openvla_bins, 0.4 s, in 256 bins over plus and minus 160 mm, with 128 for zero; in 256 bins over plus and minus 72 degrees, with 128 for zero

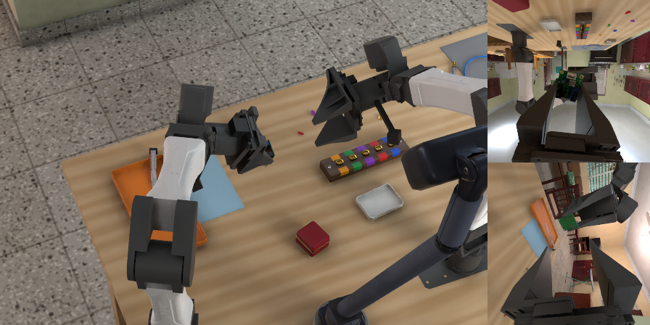R 145 -59 1548, -93 36 -9, -15 -58 -80, 64. L 40 -17 1536, 86 2 50, -24 -86 45, 34. Camera 1371, 3 -62 -78

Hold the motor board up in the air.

116 134 116 126 119 134 218 139 119 105 130 143 104 105
